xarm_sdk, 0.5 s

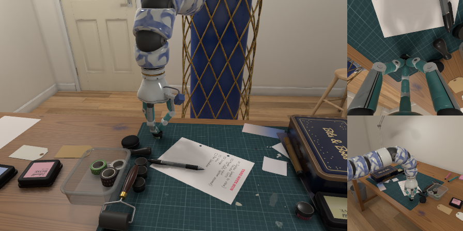R 732 -212 37, 0 -1 -100, 37 -93 0, 5, tips 0 -11 146, 9 5 146, -9 6 146. Camera 1294 -92 393, -87 -11 -49, -11 99 -3
arm.set_servo_cartesian([731.9, -211.9, 36.9, 179.8, 0.2, 21.8])
arm.set_gripper_position(32)
arm.move_thumb(0.0, -10.5, 146.4)
arm.move_index(9.5, 5.2, 146.3)
arm.move_middle(-8.7, 6.0, 146.4)

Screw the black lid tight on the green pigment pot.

arm.set_servo_cartesian([730.7, -211.6, 30.9, 179.4, 0.0, -40.5])
arm.set_gripper_position(90)
arm.move_thumb(0.0, -15.1, 148.5)
arm.move_index(13.5, 8.0, 148.2)
arm.move_middle(-14.6, 5.1, 148.4)
